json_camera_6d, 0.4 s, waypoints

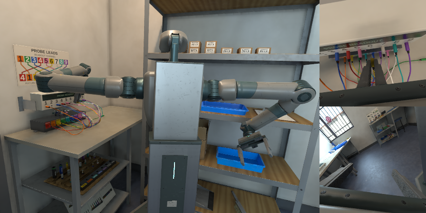R 490 266 875, -27 50 -83, -71 47 52, 128. L -634 -41 1302, -37 88 30, 34 -18 92, 10. Base. Camera 1235, 4 -98 -20
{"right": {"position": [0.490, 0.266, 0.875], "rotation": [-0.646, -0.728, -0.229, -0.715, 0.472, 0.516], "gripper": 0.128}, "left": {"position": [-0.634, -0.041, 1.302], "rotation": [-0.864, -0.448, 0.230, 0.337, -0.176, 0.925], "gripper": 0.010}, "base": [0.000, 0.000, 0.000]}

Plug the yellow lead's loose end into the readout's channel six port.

{"right": {"position": [0.490, 0.266, 0.875], "rotation": [-0.646, -0.728, -0.230, -0.715, 0.472, 0.516], "gripper": 0.128}, "left": {"position": [-0.647, -0.037, 1.307], "rotation": [-0.862, -0.456, 0.221, 0.331, -0.177, 0.927], "gripper": 0.000}, "base": [0.000, 0.000, 0.000]}
